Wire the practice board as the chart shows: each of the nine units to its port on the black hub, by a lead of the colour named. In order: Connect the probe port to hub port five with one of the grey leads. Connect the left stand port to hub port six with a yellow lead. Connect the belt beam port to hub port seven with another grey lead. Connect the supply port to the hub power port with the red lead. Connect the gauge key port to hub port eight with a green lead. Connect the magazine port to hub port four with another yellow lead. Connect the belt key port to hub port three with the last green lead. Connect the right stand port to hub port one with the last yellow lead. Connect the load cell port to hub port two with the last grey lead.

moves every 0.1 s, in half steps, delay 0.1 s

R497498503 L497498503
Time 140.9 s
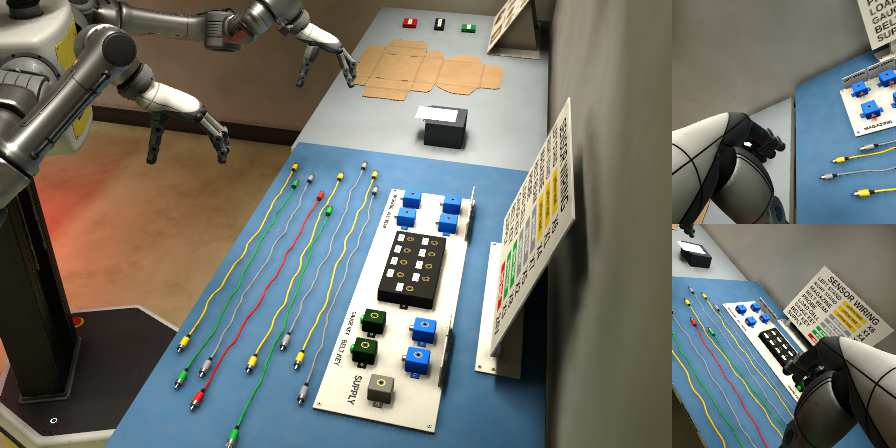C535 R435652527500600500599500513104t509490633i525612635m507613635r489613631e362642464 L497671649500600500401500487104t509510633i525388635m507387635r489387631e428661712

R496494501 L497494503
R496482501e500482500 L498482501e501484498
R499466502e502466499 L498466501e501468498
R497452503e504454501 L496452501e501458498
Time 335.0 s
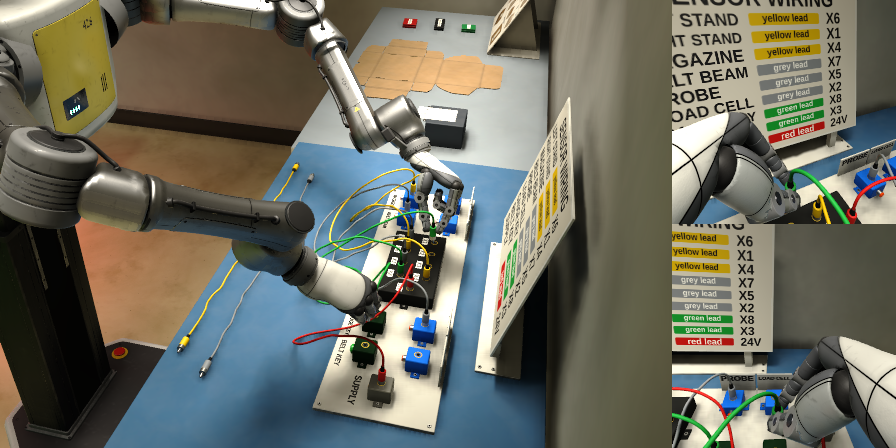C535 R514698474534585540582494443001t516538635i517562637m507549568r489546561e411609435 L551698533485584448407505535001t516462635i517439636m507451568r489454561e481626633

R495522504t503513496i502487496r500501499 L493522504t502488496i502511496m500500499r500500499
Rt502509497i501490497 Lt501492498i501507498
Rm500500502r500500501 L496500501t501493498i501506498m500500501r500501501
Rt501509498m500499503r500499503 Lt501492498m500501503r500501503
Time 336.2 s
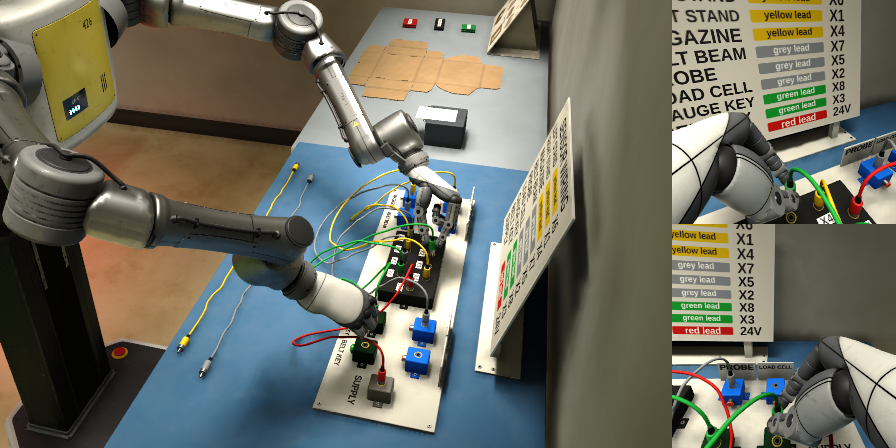C535 R514704474535585540581494442001t516537635i517562637m507547571r489545563e411615435 L551704533486584447406506534001t516462635i517438636m507453572r489454563e480632632

hold
R498506501502500501500e515492510 L494504502501500502500
R499514498504500505500e523492516 L494512502503500503500
R500516500504500507500 L494518502505500503500
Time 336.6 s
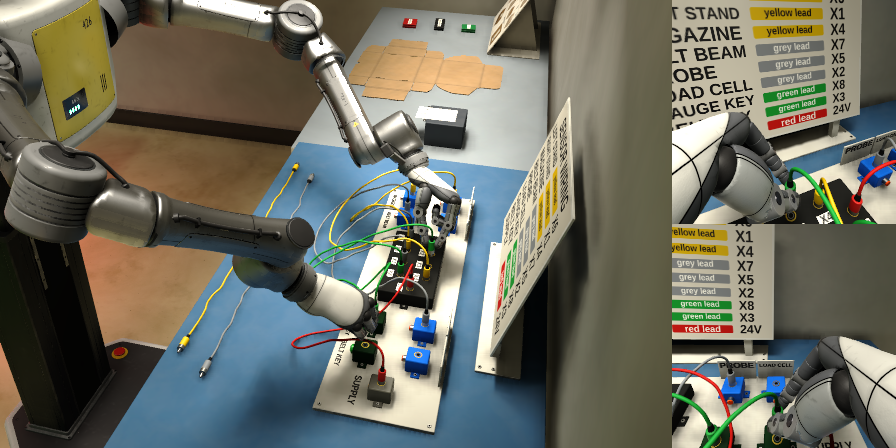C535 R514705474534585541582496442001t516537635i517562637m507547571r489545563e412614436 L550705533485584448406505535001t516462635i517438636m507453572r489454563e480632632

R498518501504500507500 L494520502505500503500
R498516501 L494518502
R498512501 L494514502
R497510503 L495512504
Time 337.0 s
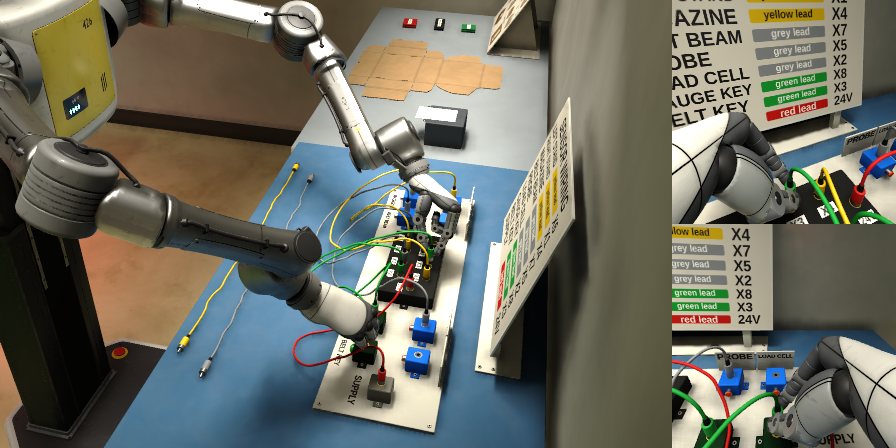C535 R514709474530585543582500442001t516537635i517562637m507547571r489545563e415614438 L550710533483585450406502535001t516462635i517438636m507453572r489454563e481631628

R497510505 L495510504
R497510503 L494508502
R497508503 L494508502
hold
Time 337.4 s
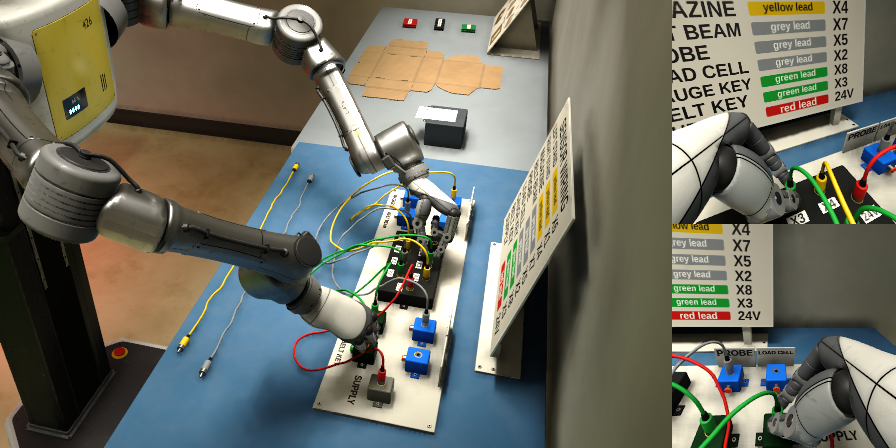C535 R514711474530585543582500442001t516537635i517562637m507547571r489545563e415616438 L550712533483585450406502535001t516462635i517438636m507453572r489454563e480633627

Rt501511497i502489497 Li501509497r500501501
Rt501512496i502488496 Lt502491498i502510497
Rt501513496i502487496m500501498r500501499 Lt502490497i502511496m500499499r500500499
Rt502514496i502486495r500501498 Lt502488496i502511496m500499498r500499498
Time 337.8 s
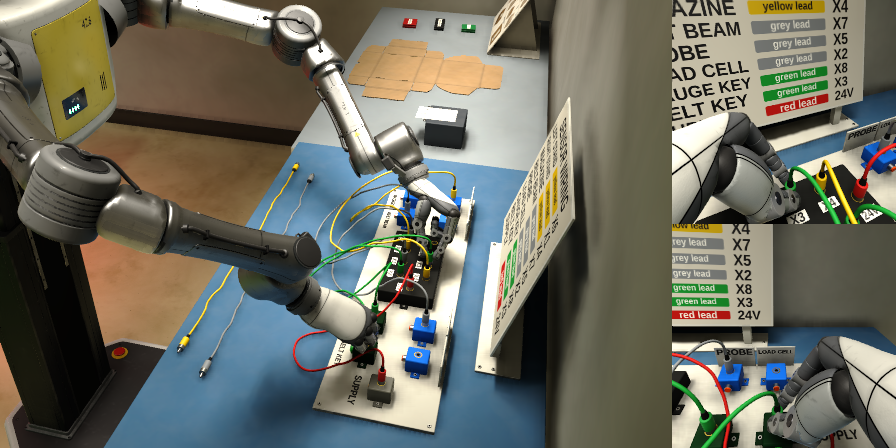C535 R514712474530585543582500442000t516538635i517561637m507547571r489545563e415616438 L550712533483585450406502535001t516462635i517438636m507453572r489455564e480633627

Rt502515496i503485495m500501497 Lt502487496i502513496m500499497
Rt502516495r500500498 Li502514496r500499498
Rt502516495 Lt502487496m500500498r500499498
Rt502516495m500500499 Lt502487496i502514495
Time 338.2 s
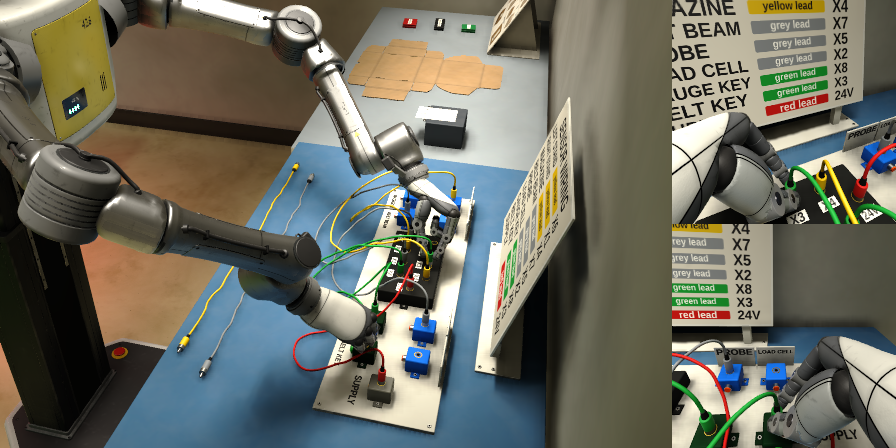C535 R514712474530585543582500442000t516538635i519561637m507549568r489546561e415616438 L550712533483585450406502535001t516462635i517438636m507451569r489454561e480633627

Lt502487496
hold
hold
hold
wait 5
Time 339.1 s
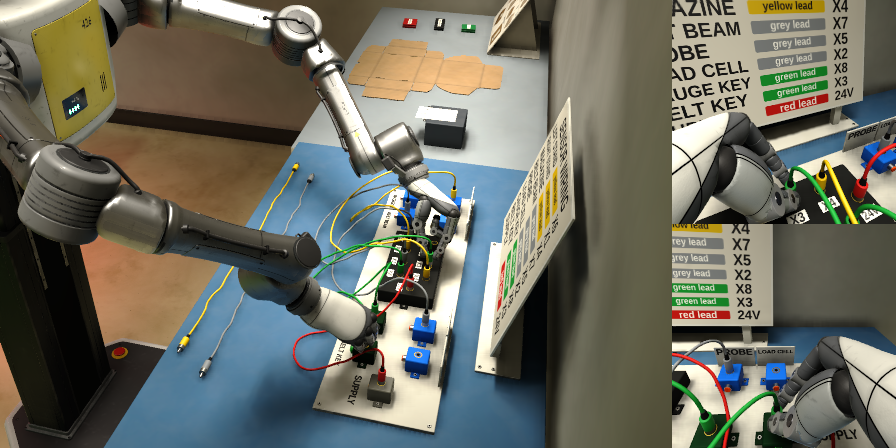C535 R514712474530585543582500442000t516538635i519561637m507549568r489546561e415616438 L550712533483585450406502535001t516462635i517438636m507452568r489453560e480633627

hold
hold
hold
hold
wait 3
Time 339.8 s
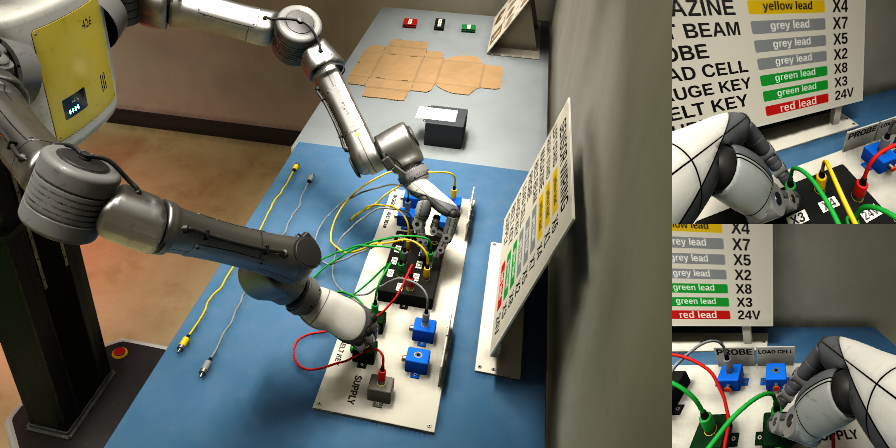C535 R514712474530585543582500442000t516538635i519561637m507549568r489546561e415616438 L550712533483585450406502535001t516462635i517439636m507452568r489453560e480633627

hold
hold
hold
hold
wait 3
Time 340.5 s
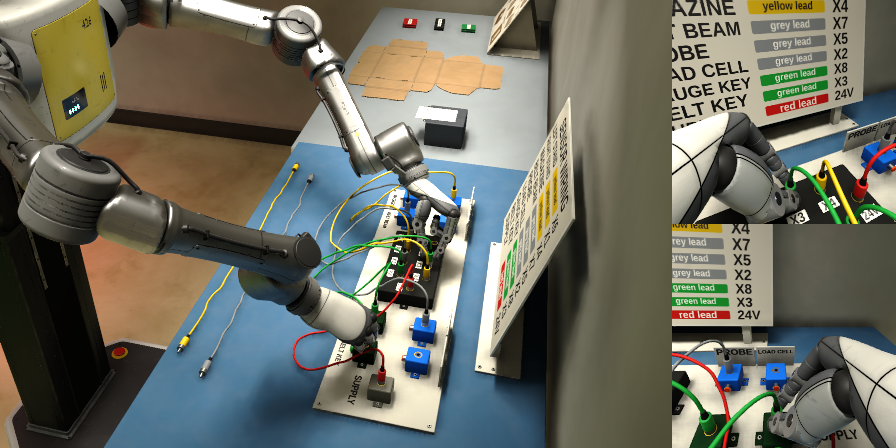C535 R514712474530585543582500442000t516538635i519560637m507549568r489546561e415616438 L550712533483585450406502535001t516462635i517438636m507452568r489453560e480633627

hold
hold
hold
hold
R499500502
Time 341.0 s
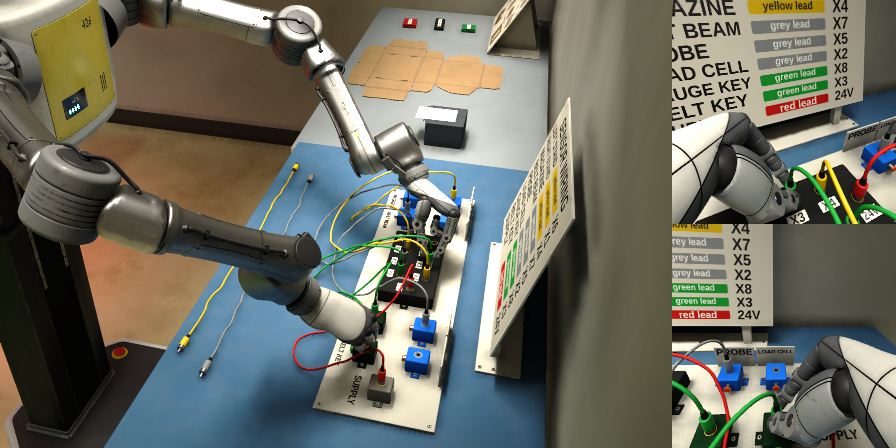C535 R514712474530585543582500442000t516538635i519560637m507549568r489546561e415616438 L550712533483585450406502535001t516462635i517439636m507452568r489453560e480633627

hold
hold
hold
hold
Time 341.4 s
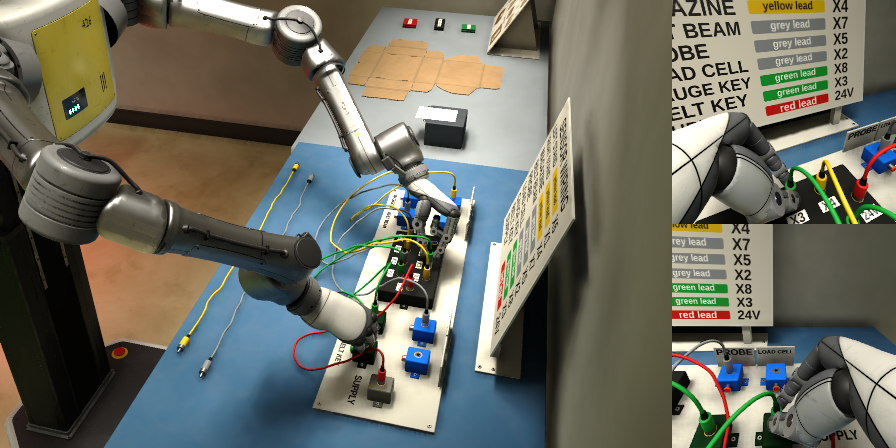C535 R514712474530585543582500442000t516538635i519560637m507549568r489546561e415616438 L550712533483585450406502535001t516462635i517438636m507452568r489453560e480633627

hold
hold
hold
hold
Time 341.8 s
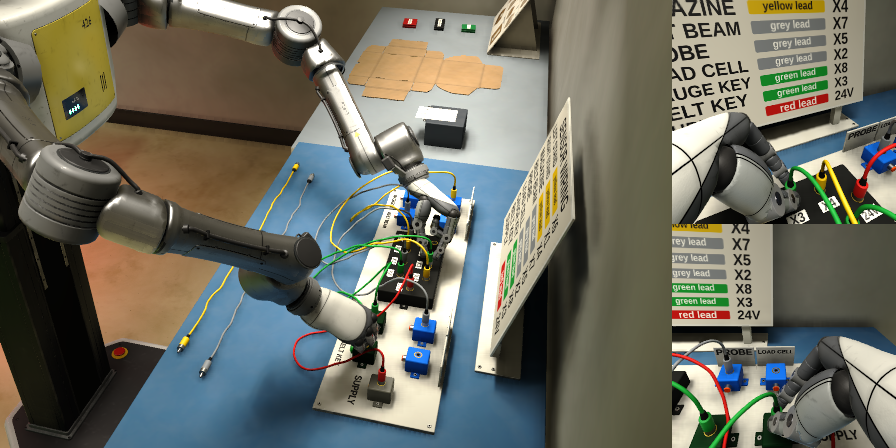C535 R514712474530585543582500442000t516538635i519560636m507549568r489546561e415616438 L550712533483585450406502535001t516462635i517439636m507452568r489453560e480633627

hold
hold
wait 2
R497500503t502516495i501485494 L495502504t503483495i503516494
R496502501501500498500t503524491i503477490m500500501 L495504504498500501500t504475490i505525489r500500501
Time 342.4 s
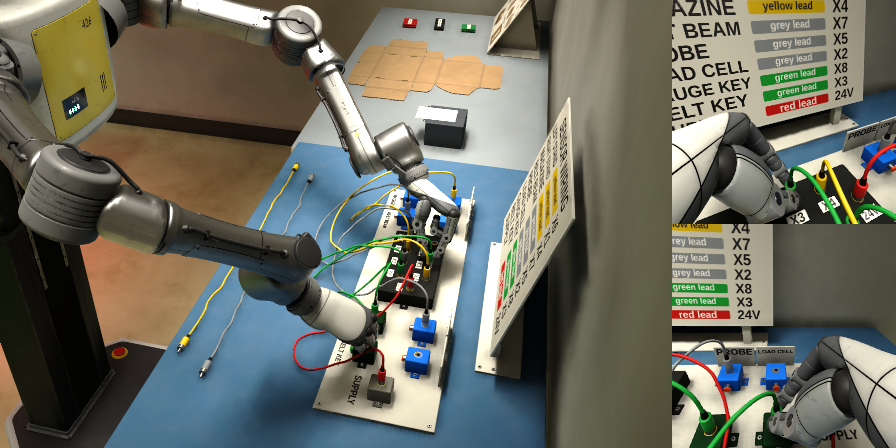C535 R514712474530585543582500442000t516538635i519560637m507549568r489546561e415617438 L550712533483585450406502535001t516462635i517438636m507452568r489453560e480633627

R496506501t504531488i505470486 L495508504t505470487i506529486
R499512502t504532486i506469485 L495512504t505470487
R499516502t504532486m500500499 L494516502t505471488i506529486r500500499
R498518501t504532486 L494518502t505471488
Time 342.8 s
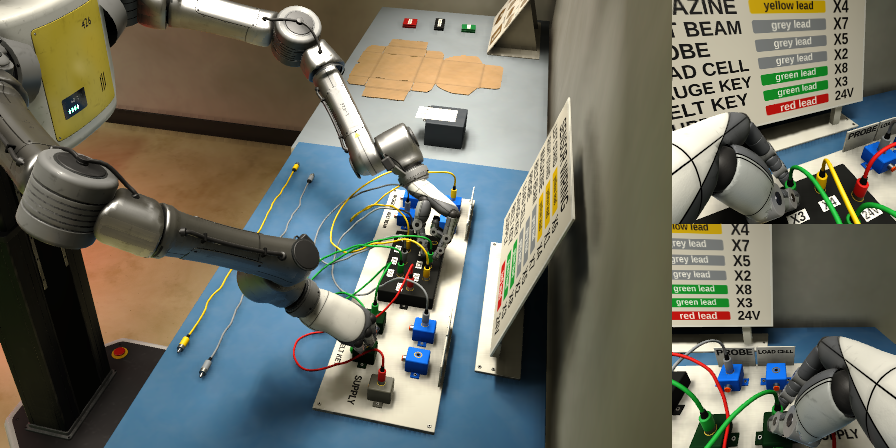C535 R514712474532584543582499442000t516538635i517561636m507549569r489546561e415618438 L550713533483584449406503535000t517461634i517439636m507452568r489453561e480634627

R498518501t504532486 L494520502t505471488
R499520502t504532486 L496522501t505471488
Rt504532486 Lt505471488
Rt504532486 Lt505471488
